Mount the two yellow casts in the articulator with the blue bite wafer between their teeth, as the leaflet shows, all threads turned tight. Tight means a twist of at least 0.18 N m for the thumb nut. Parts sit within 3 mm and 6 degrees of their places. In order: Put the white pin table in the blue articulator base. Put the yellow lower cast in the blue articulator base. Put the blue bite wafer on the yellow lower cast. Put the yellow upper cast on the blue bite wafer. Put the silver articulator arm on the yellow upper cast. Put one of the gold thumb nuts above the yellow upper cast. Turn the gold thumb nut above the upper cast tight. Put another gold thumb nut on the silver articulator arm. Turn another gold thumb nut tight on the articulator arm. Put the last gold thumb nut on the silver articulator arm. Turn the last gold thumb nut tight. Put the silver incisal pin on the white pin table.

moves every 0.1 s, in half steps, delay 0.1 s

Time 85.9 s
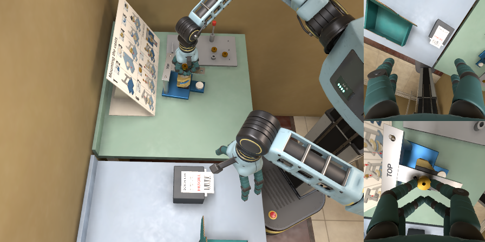C561 R507749443500600501600500497019t519482630i519517630m481507627r481494627e565658478 L539688317500600500456500590111t519566631i519434631m481434631r481566631e607643284

R484502505498640499500i502485495
R484504510498642499500i502485495
R487504515500642500500i502485495e489496488
R490504518500642500500i502485495
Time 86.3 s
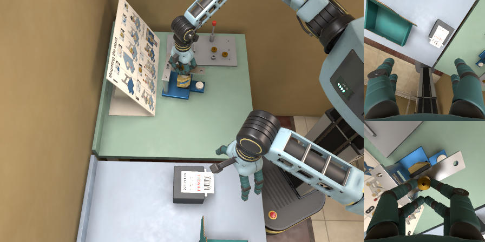C561 R503749445500600500564500424019t519481630i519517630m481507627r481494627e563656475 L539688317500600500456500590111t519566631i519434631m481434631r481566631e607643284

R494504521500642500500i502485495
R499504523500642500500i502485495
R504504522499642502500i502485495
R508504521499640502500i502485495e508504509
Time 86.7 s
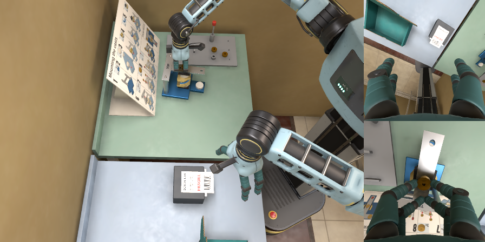C561 R502749449501600500486500401019t519482630i519517630m481507627r481494627e563655475 L539688317500600500456500590111t519566631i519434631m481434631r481566631e607644284

R513504519499630502500i502485495
R514504515500612500500i502485495
R512504510500574500500i502485494
R507504504500538500500i502485494
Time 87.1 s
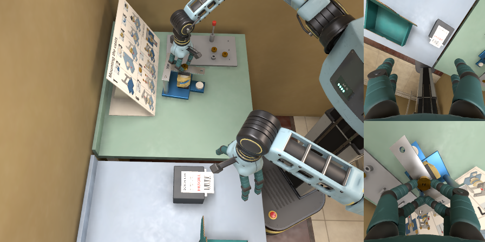C561 R504749451500600500427500431019t519482630i519518630m481507627r481494627e565656477 L539688317500600500456500590111t519566631i519434631m481434631r481566631e607644284

R506504500502514501500i502485494
Ri502485495
Ri502485495
Ri502485495
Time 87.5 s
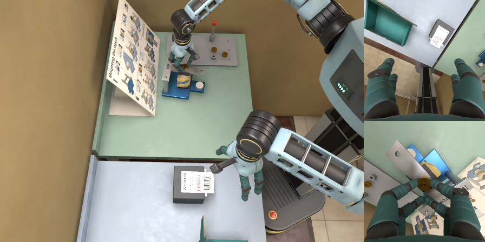C561 R504749452500600500423500436019t519482630i519518630m481507627r481494627e565656477 L539688317500600500456500590111t519566631i519434631m481434631r481566631e607644284

Ri502485495
R504502499t500507498i501488496m500498499r500502499
R504498501500498500500t500502500i500496499m500499500r500501500
R504492499500496500500t500499500i500501500m500501500r500499500
R504492499500490500500t500497500i500503500m500503500r500497500
R502494499502480501500t500496500i500504500m500505500r500495500
R499494496501456502500m500504500r500496500
